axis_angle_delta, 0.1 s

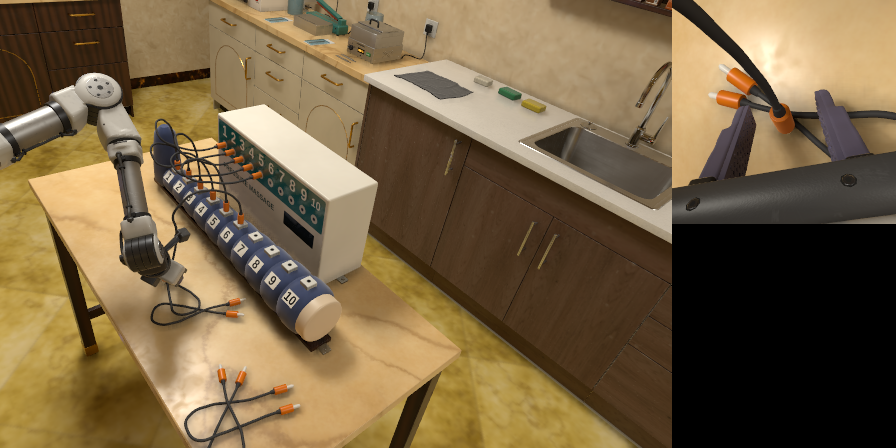R 618 -99 835, 38 46 -80, 51 -83 -23, 50. Base. Camera 281 -960 1687, 58 56 -59, 75 -64 13

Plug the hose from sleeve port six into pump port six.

position: 0.0 0.0 0.0; rotation: -0.37 0.54 -0.75 0.1; gripper: 1.0
